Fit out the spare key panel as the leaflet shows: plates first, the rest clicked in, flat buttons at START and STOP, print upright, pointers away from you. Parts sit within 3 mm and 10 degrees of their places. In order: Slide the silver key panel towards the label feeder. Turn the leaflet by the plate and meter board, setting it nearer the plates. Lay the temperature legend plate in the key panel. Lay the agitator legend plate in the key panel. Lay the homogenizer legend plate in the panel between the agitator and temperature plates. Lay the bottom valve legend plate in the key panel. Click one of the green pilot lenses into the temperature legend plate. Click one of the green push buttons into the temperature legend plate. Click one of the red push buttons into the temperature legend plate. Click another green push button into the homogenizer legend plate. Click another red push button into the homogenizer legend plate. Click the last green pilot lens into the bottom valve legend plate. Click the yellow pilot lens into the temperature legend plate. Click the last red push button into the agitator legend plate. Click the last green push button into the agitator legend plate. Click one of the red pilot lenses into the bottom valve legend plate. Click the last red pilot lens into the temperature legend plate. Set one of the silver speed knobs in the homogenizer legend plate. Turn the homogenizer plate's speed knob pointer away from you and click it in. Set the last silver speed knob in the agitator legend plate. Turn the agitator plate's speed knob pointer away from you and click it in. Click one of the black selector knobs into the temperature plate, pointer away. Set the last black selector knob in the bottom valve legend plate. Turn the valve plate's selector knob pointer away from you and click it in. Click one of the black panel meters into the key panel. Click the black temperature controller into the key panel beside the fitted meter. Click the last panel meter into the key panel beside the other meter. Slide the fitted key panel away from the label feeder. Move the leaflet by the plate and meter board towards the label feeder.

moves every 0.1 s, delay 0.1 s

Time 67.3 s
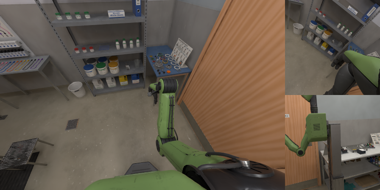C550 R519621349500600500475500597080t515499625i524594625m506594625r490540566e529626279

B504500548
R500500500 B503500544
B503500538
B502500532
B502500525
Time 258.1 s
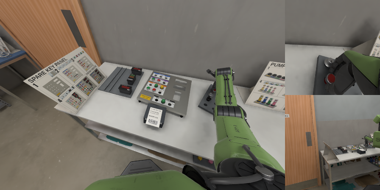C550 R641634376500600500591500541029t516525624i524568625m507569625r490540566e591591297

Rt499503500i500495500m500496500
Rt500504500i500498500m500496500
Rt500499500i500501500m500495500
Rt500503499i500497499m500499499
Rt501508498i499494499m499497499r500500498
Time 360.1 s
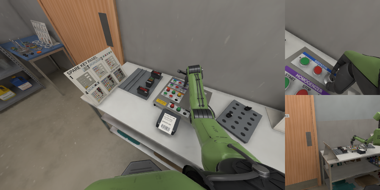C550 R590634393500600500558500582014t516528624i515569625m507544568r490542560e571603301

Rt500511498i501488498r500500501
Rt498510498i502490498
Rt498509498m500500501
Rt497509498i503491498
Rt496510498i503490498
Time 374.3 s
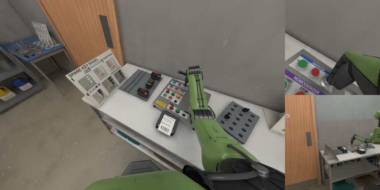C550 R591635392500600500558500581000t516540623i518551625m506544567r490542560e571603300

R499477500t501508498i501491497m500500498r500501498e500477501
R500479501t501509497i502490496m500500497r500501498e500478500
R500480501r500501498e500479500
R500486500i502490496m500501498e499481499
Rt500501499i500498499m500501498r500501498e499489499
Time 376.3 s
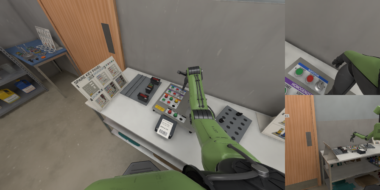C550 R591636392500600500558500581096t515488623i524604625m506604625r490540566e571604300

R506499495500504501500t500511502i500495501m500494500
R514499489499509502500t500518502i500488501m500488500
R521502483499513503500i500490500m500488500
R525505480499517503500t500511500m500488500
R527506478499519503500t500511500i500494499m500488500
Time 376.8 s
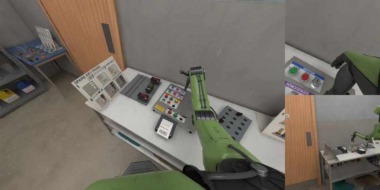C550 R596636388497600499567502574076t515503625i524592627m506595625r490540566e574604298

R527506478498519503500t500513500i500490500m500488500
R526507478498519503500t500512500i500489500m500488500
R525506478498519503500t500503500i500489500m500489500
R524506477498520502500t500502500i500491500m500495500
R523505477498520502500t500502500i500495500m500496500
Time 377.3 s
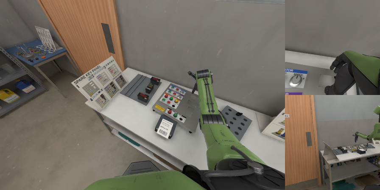C550 R609639377492600499588508546045t515518625i524580626m506577625r490540566e581604293

R523504478498519501500t500499500i500499500m500499500
R522504479498519501500t501504499i500497499m500496499r500500499
R521504479499519501500t500500499i500498500m501500500r500501500
R520504479499520500500t500505499i500497499m500498499
R520503479498520500500t500500501i500501500m500501500r500500501
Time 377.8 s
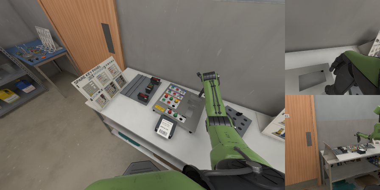C550 R621642366489599500599511512037t515520624i524573625m506572625r490540565e587603290

R519503480498519500500i500501500
R518502480498519500500m500501501
R517503480498520500500
R517502480498520499500t500500499
R517502480498519499500
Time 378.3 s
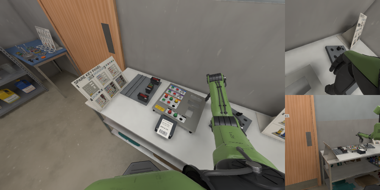C550 R631644355488599501595512472038t515520625i524574625m506573625r490540566e592600289

R516503480498519499500
R515503480498520498500
R514503480498520498500
R514503479498519498500
R513504479498519498500
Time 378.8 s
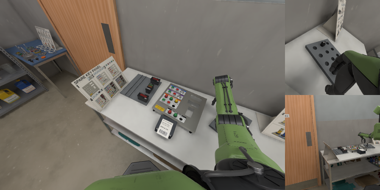C550 R639645345491600502582508443038t515520624i524574625m506573625r490540566e594597290

R513504478498519497500
R512505478498519497500
R511507478498518497500
R509509480498516497500
R508511482498514497500
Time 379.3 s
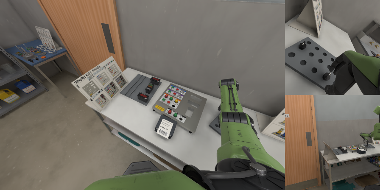C550 R646648334496600500557502418038t515520624i524574625m506573625r490540566e596593291

R506514485499510498500
R503516489499506499500
R501511494
hold
hold
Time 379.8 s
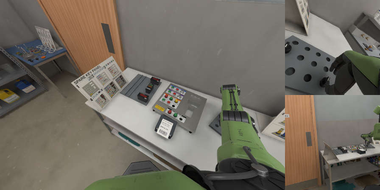C550 R649655327499600499544499410038t515520624i524574625m506573625r490540566e596592291

hold
R500508500501498500500
R500516500501497500500
R499518500501495500500
R499515501501494500500t500503500i500496500m500495500
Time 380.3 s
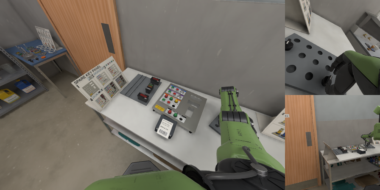C550 R649660327499600500547500412038t515520624i524574625m506573625r490540566e595594291

R500510500501495500500t500504500i500495500
R500506499500497499500i500495500m500494500
Rt500504500i500495500m500494500
Ri500495500m500494500
Rt500503500i500495500m500494500
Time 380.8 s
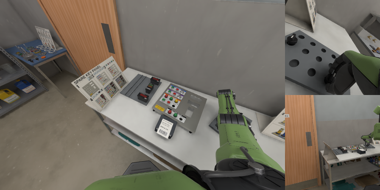C550 R649663327500600500552500415026t515525624i524567625m506565626r490540566e595596290

Rt500499500i500495500m500499499
Rt500501500i500499500m500498499
Rt500507499i500498499m500496498r500500499
Rt501513497i499496498m500494498r500500497
Rt501511498
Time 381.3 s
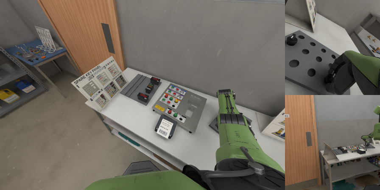C550 R649663327500600500552500414023t515525624i524564625m506563625r490540566e595596290

R499500501t501511498i499495499r500500497
Rr500500497
Rr500500497
Rr500500497
hold
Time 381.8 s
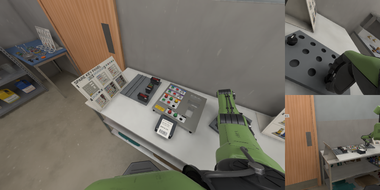C550 R649663327500600500552500414022t515526624i524564625m506563625r490540560e595596290

Rr500501497
R500499500
R500497501500501500500
R500494501r500501498
R500492500500502500500
R500491500499502500500
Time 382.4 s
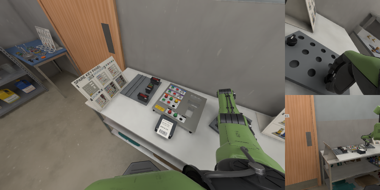C550 R649662327500600500551500414022t515526624i524564625m506563625r490542557e595595290

R499488500499502500500r500501499
R499485500499503500500
R500480500499504500500
R498478503499500501500
R494479509500494501500
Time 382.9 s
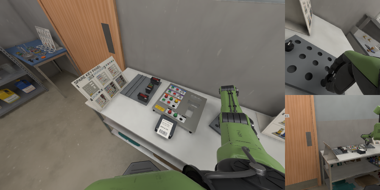C550 R649654328500600498546498411022t515526624i524564625m506563625r490543555e596593290

R490484514500487501500
R487490517501483502500
R486494517501481502500
R485495517501481502500
R483495517501481502500
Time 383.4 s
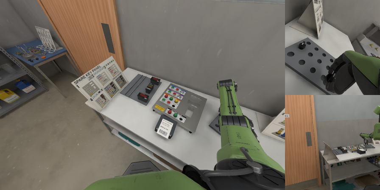C550 R644647335498600499566500425022t515526624i524564625m506563625r490543555e596597287

R482495517501480502500
R481494515500480502500
R480493515500480502500
R479493515501481502500
R478493514501481501500
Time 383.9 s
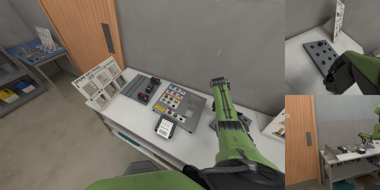C550 R634644343495600498588504453022t515526624i524564625m506563625r490543555e594602284

R477492513501481501500
R475491513501481501500
R474492512501480501500
R473492511500480501500
R473492510500481501500
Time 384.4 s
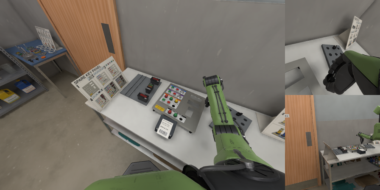C550 R620640350494600497599505490022t515526624i524564625m506563625r490543555e591608281

R472492510501481500500
R470493509501480500500
R470493508501481500500
R469494507501481500500
R468496507501481500500
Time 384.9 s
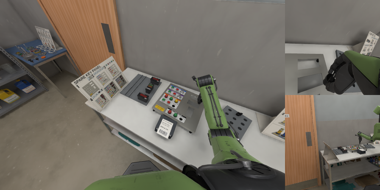C550 R607636354495600497597505522022t515526624i524564625m506563625r490543555e588611279

R469497505501480500500
R468498504501480500500
R467499504501480500500
R467501503501481500500
R467503502501481499500
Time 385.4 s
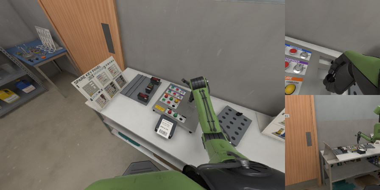C550 R591635356497600497583504555022t515526624i524564625m506563625r490543555e582617277

R467505501501481499500t500510497m500495499
R466508501501481499500
R466511500501481499500
R468514499501482499500
R472517498501484500500
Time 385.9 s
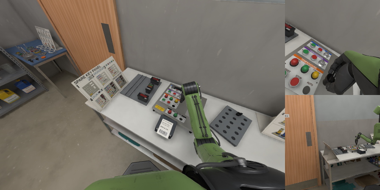C550 R574638357500600498559501581022t515526624i524564625m507563626r490543555e574623273

R478519498501488500500
R485521499501491500500
R492517499
R496508500500498501500
R498502500
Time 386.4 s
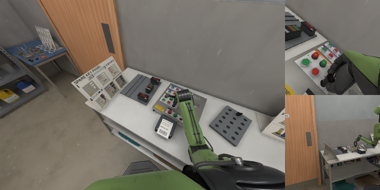C550 R564648356501600500541500591022t515526624i524564625m507563626r490543555e568628267

hold
hold
R501500500
R503502501501501500500
R503504501
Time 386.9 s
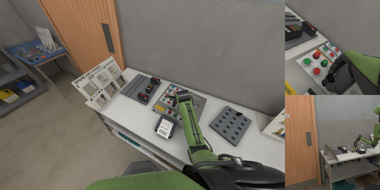C550 R564648356501600500541500591022t515526624i524564625m507563626r490543555e567628267

R501505500
R500505500
R499505500500499500500
R499506500
R500506500
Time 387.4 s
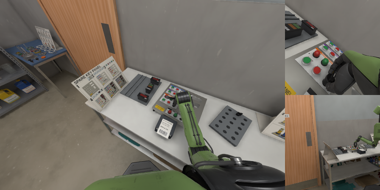C550 R564651357501600500541499591022t515526624i524564625m507563626r490543555e568628266

R500506500
R500505500500499500500
R500506499
R500506499
R500506500
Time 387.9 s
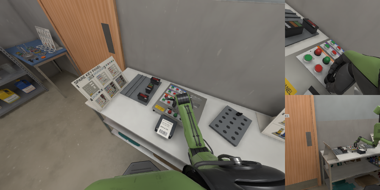C550 R565655356501600500540500592022t515526624i524564625m507563626r490543555e568629264

R499504500
hold
Rt501512497m499494498
Rt501513497i499494498
Rt502514497
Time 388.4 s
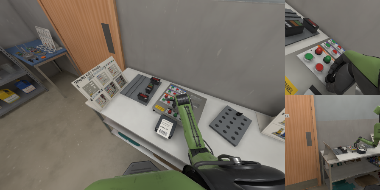C550 R565655356500600501540499592022t515526624i524564625m506562626r490543555e568629264

Rt501507499i500497499m500497499
Rt500499500i500500501m501500500
Rt499498500i500501500m501502500
Rt499497500i500502500m500503500
Rt499496500i500504500m500505500
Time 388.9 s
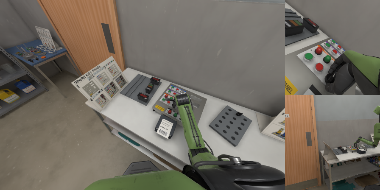C550 R565655356500600501540499592025t516524624i524565626m506563626r490543555e568629264

Ri500503500
Rt500500499m500506501
Rt500502500m500506501
R500500502t500502500m500507501
Rm500508501
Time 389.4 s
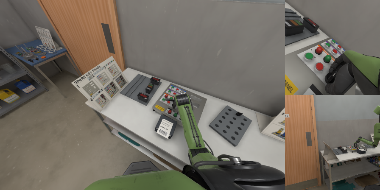C550 R565655356500600500540499592028t515523624i524569626m506564625r490543555e568629264

hold
Rm500509501
R500495503
R500486503500501500500m501510502
R499482503500502500500m501509502
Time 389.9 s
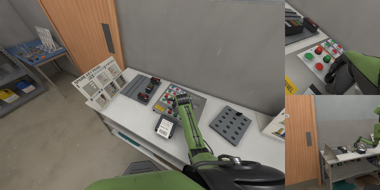C550 R565654356501600500540500592030t515523624i524569626m506568625r490543555e568629264

R498486501i500502500r500499502
R498491499m500499499r500499505
Rm499497499r500499505
Rr500499505
Rm500498499r500499505
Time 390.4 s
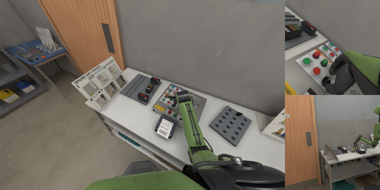C550 R564649356500600500541500591033t515523624i524571626m506572626r490542560e568628266

Rr500499505
R500504500500502501500t500499501
R500510500499504503500t500499500
R500514500499504503500
R500514501500502502500
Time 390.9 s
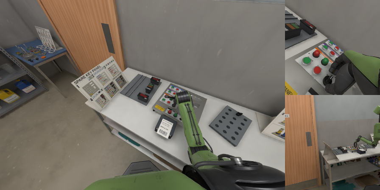C550 R564652356498600499545502589033t515523624i524571626m507571625r490540566e567628266

R500511500500501501500t500505500i500493499m500496500
R500509499t500504500i500493500m500497501
R501509500t500504500m500497501
Rt500504500m500497501
Rt500502500m500502501
